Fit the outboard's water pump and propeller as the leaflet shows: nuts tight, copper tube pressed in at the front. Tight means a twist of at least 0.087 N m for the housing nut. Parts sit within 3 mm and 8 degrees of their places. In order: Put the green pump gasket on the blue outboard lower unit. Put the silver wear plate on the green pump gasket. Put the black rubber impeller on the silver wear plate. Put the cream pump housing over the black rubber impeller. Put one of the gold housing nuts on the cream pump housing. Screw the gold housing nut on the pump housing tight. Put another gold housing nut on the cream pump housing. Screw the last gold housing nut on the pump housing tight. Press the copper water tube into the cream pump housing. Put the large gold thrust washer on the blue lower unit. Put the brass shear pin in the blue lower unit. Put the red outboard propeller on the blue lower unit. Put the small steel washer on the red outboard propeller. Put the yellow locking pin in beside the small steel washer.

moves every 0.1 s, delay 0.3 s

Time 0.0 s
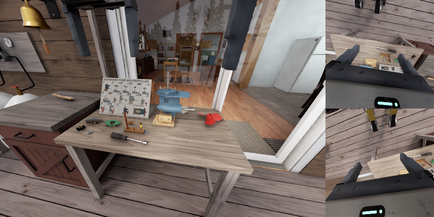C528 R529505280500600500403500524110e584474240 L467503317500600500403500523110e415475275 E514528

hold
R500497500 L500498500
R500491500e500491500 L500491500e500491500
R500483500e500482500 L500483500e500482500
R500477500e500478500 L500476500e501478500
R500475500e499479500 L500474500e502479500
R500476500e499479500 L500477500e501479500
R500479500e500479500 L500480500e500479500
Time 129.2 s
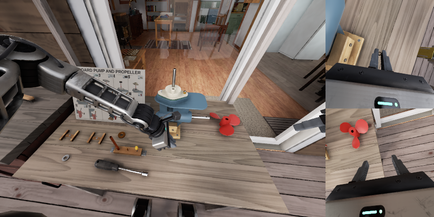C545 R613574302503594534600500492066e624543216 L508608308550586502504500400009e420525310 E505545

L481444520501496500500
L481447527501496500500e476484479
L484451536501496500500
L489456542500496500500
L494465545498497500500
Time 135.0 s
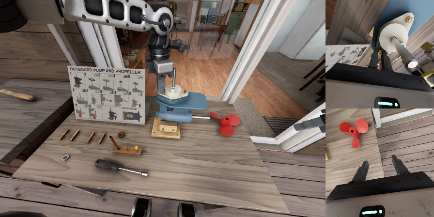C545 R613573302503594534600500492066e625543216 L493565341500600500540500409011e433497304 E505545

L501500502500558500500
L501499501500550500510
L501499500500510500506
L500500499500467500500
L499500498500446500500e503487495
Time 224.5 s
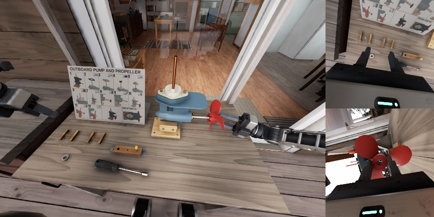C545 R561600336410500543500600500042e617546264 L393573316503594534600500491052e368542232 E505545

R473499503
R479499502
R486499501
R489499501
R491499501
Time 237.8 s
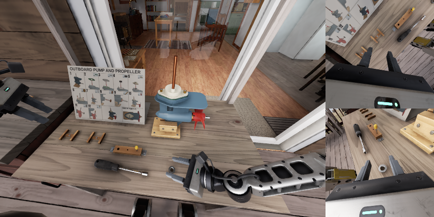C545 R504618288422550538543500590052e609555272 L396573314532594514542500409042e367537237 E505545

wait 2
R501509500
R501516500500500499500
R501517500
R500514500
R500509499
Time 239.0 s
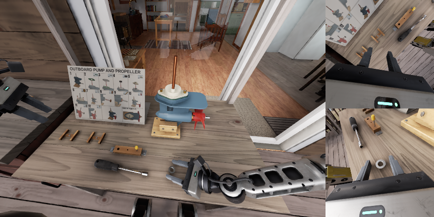C545 R504626288422550538543500590052e608560270 L395573314531594514542500409042e367537237 E505545

hold
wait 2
R500489501
R502479502499502500500
R508483506494507500500
R515492511489513501500
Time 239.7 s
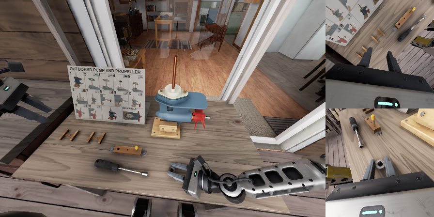C545 R504626288422550538543500590027e608560270 L395573314531594514542500409042e367537237 E505545

R522497517484519502500
R528499521481524502500
R531500522479527504500
R532499521480529506500
R533498521481529507500
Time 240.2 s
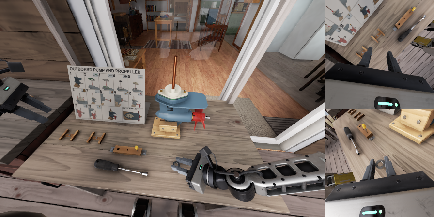C545 R510619293429556543559514580027e611552270 L395573314531594514542500409042e367537237 E505545

R534498521481529509500
R534497522482529511500
R534495522483529512500
R533493521484528513500
R532492521485528514500
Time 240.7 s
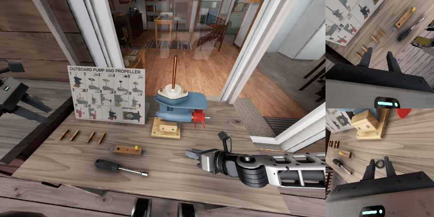C545 R528619305447567552585544529027e618546262 L395573314531594514542500409042e367537237 E505545

R532490522485528516500
R531488522486527518500
R529486524487526519500
R527485524487526520500
R525483525487525522500
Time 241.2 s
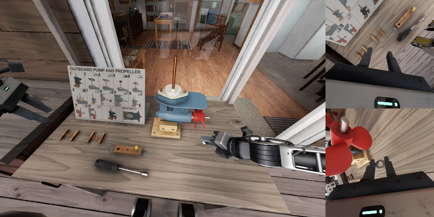C545 R545615316459572556569565468027e622540253 L395573314531594514542500409042e367537237 E505545

R521481526489523522500
R513482524491520520500
R503484520493515517500e499491508
R493490514495509511500e497495510
R487495508498504505500
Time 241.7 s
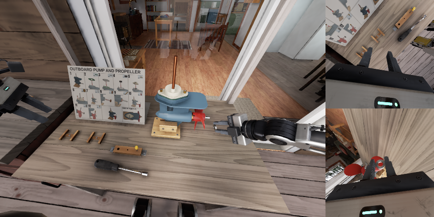C545 R559606330458569559517570430027e624534249 L395573314531594514542500409042e367537237 E505545

R490499502499502502500
R496499500
hold
hold
hold
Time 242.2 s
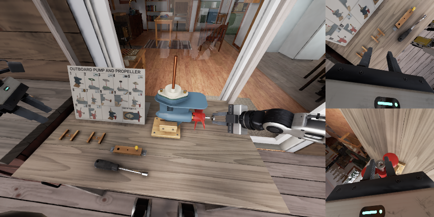C545 R557601336455566560492565424027e623534253 L395573314531594514542500409042e367537237 E505545

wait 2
R496500502
R492501503500499500500
R490501502
R490500501
R488499501
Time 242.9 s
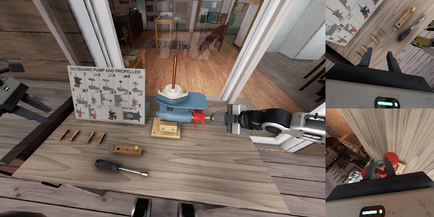C545 R555601337455566560493565424027e623534254 L395573314531594514542500409042e367537237 E505545

R487500502
R487500502
R488500501
R493500501
hold
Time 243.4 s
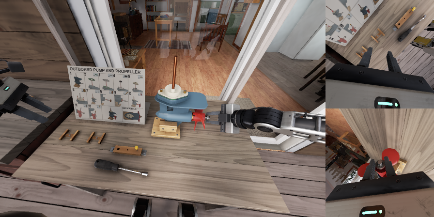C545 R549601337455566560493564424027e621536257 L395573314531594514542500409042e367537237 E505545

R498500500
hold
hold
R500500500500500500500
hold
hold
hold
R500500500500500500515
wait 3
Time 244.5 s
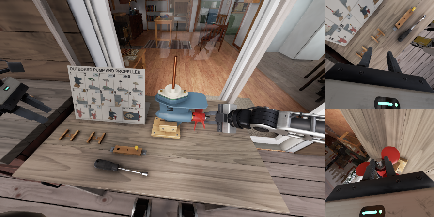C545 R547601338455566560493564424027e620537259 L395573314531594514542500409042e367537237 E505545

hold
hold
R506491491
R512480482499500501494
R518472475
R518469471499499499500
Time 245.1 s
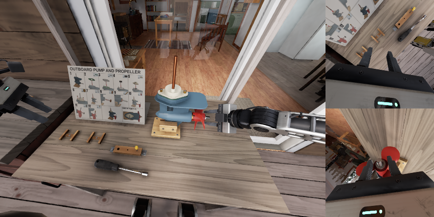C545 R547601338455566560493564424042e620537259 L395573314531594514542500409042e367537237 E505545

R508470469497498498500
R494472469494498497500
R475479470490497495500
R458486472486495493500
R447494477484494492500e482478563
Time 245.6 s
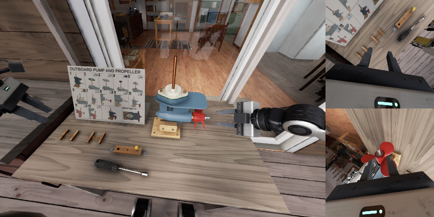C545 R554587324455568558494563422036e626532240 L395573314531594514542500409042e367537237 E505545

R442500481485495492500
R440504485486495492500
R440507488486495493500
R440511491487496495500e440489564
R440514492488496495500e438493554
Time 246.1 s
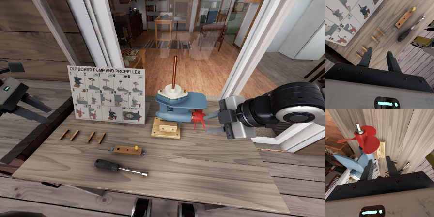C545 R532581310461584537507542410036e619523261 L395573314531594514542500409042e367537237 E505545

R440516494489496496500e435502545
R441518497490496497500e435510536
R443522499491497497500e436516528
R444525500492497497500e440519520
R447529502493497498500e444523513
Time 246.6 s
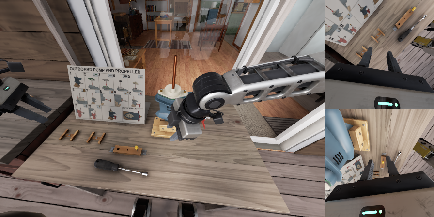C545 R500587305469594512518518403036e587518294 L395573314531594514542500409042e367537237 E505545

R453532503494497499500 Le500498499
R467532503496498500500
R482529502498499500500
R493519502
hold
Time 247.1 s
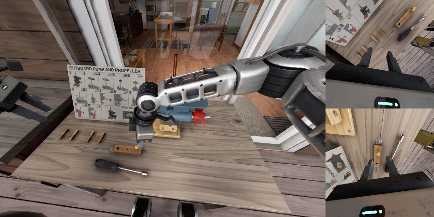C545 R471601305475597496524502403036e554529304 L395572314531594514542500409042e367537237 E505545

hold
hold
hold
hold
hold
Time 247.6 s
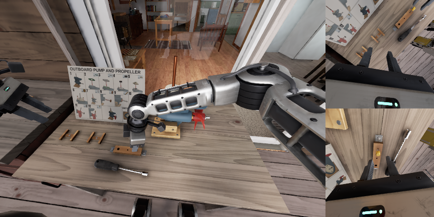C545 R466609306475597494525500403036e548535304 L395573314531594514542500409042e367537237 E505545

R501510502
R502519503
R501521502499500500500
R500517501
R500510500
hold
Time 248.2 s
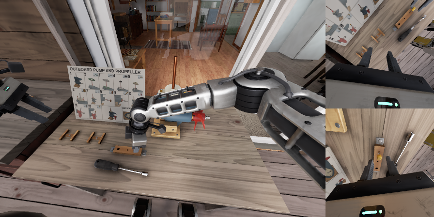C545 R466615307475597494525500403036e548538304 L395573314531594514542500409042e367537237 E505545

hold
R500499500500500500464
hold
hold
hold
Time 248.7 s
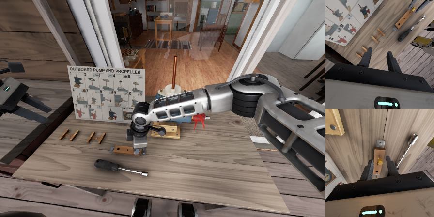C545 R466618307475597493525500403035e548541303 L395573314531594514542500409042e367537237 E505545

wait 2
R500492500
R500483500
R501477500
R502474500
R506466500e508478502
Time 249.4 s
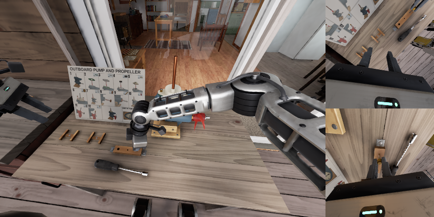C545 R466616307475597493525500403013e548540303 L395573314531594514542500409042e367537237 E505545

R513459500
R527458500500501499500
R540461500499502499500
R549466500499503498500
R553470501499503498500e550480486
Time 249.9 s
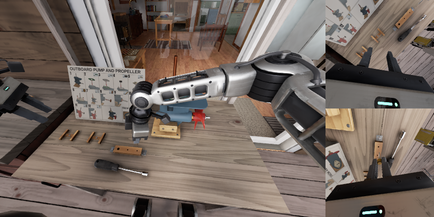C545 R471597307475597494525500403013e553530304 L395573314531594514542500409042e367537237 E505545

R555474502499503498500e549483482
R556477503499503498500e549487478
R557479505499504498500e548491474
R557480508500504498500e546494471
R557481511500505498500e541497470
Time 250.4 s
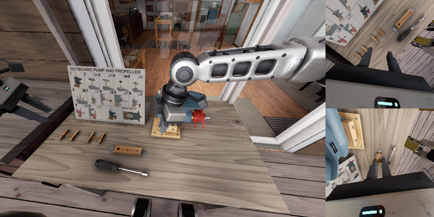C545 R498580307477597494519499402013e578519298 L395573314531594514542500409042e367537237 E505545

R557481515499506498500e535497470
R555483521499507498500
R552485528500508498500
R543491537501510498500
R532500544502511498500
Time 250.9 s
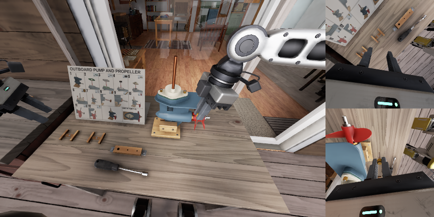C545 R529569313479598496509498400013e602516283 L395573314531594514542500409042e367537237 E505545

R518516541502509498500e492504510
R506530532501507499500e490508513
R500533519501504499500
R499529508
R500517502
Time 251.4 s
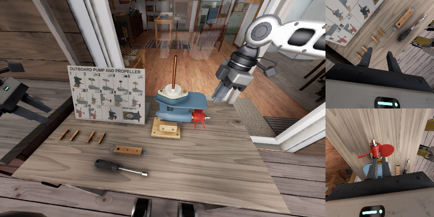C545 R546570333482598501493499400013e606517279 L395573314531594514542500409042e367537237 E505545

R500507500
hold
hold
hold
hold
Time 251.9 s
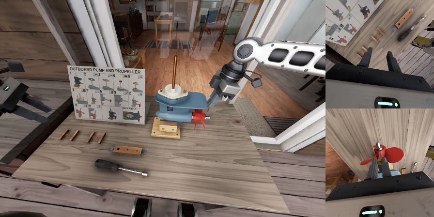C545 R546580336482598502490500400013e604521282 L395573314531594514542500409042e367537237 E505545

hold
R500501500500500501500
R501503500500500502500
R502504500500501503500
R502505500501501503500
R502505500501500503500
R501505500500500503500
R501505501500500503500
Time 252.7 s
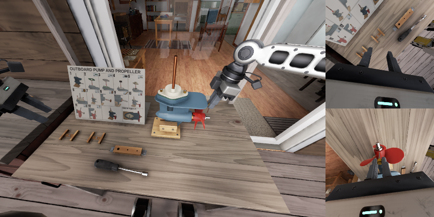C545 R546581336480598502490500401013e605523281 L395573314531594514542500409042e367537237 E505545

R502505500501500503500
R502505500
R501505500500500501500
R500506500
R500506500
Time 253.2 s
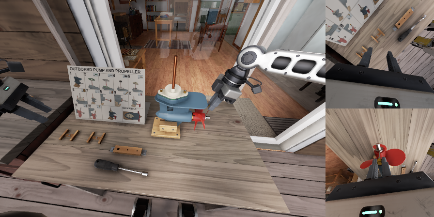C545 R547584336474597503490501401013e607525279 L395573314531594514542500409042e367537237 E505545

R500506500
R499506500
R499505500
R500506500
R500508500
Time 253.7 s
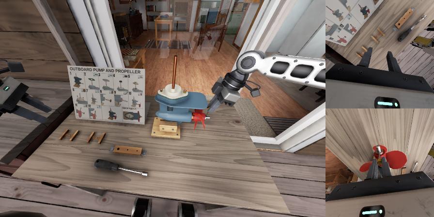C545 R547587336473596503490500401013e607527279 L395573314531594514542500409042e367537237 E505545

R500500500
hold
hold
hold
hold
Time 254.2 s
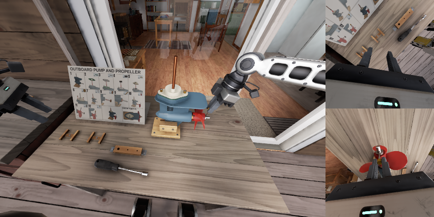C545 R547587336473596503490501401013e608527279 L395573314531594514542500409042e367537237 E505545

hold
R500501500
R500502500
R500503500
R500504500
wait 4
R499504501
R500504501
R501504500
hold
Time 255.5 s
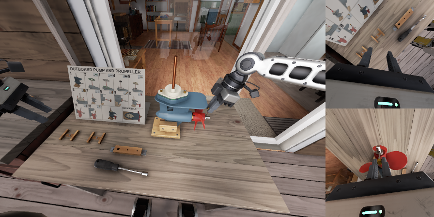C545 R547587336473596503490501401013e608527279 L395573314531594514542500409042e367537237 E505545

R501504499500500500500
R500504498
hold
R499505499
hold
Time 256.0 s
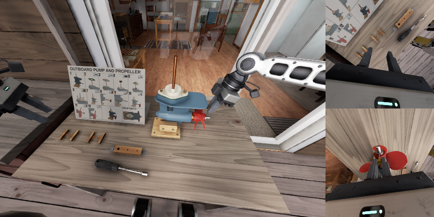C545 R547587336473596504490501401013e608527279 L395573314531594514542500409042e367537237 E505545

R499504500
R498504500
R498504501
R500504502
hold
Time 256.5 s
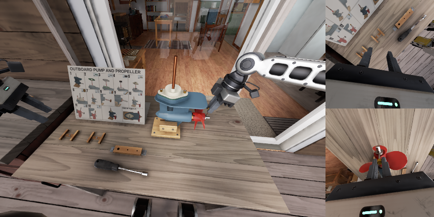C545 R547587336473596503490501401013e608527279 L395573314531594514542500409042e367537237 E505545

R501504502
R502504502
R503504501
R504504501
R503504499
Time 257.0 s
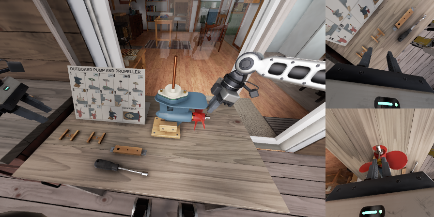C545 R547587337473596503490500400013e607527280 L395573314531594514542500409042e367537237 E505545

R501504499
hold
R500505499
hold
hold
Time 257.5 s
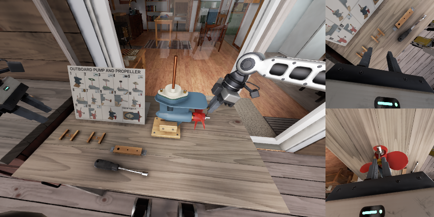C545 R547588337473596504490501401013e608528279 L395573314531594514542500409042e367537237 E505545

R501504499
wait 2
R501505498
R502505497
R502504496
R501505496
R501505496
hold
R500501498
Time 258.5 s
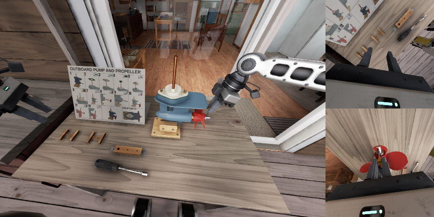C545 R548588336472596504490502401013e608528278 L395573314531594514542500409042e367537237 E505545

R500502499500500500500
R500504500
R500504500500500500500
R500503500
R500503500501500500500
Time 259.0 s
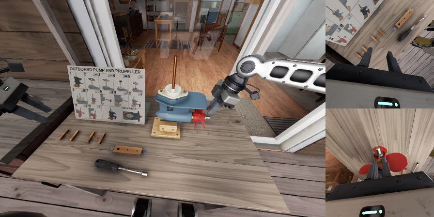C545 R548589336473596505490502401013e608528278 L395573314531594514542500409042e367537237 E505545

R500504500
R500504501
R500503501
R500503500
R500504500
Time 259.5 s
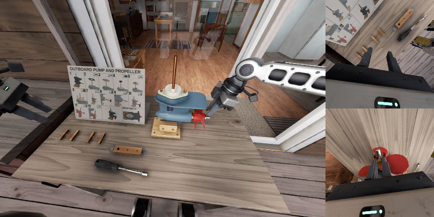C545 R547591336473596505490503401013e608529278 L395573314531594514542500409042e367537237 E505545

R500504500
R500504500
R500504500
R500504500
R501504501500500501500
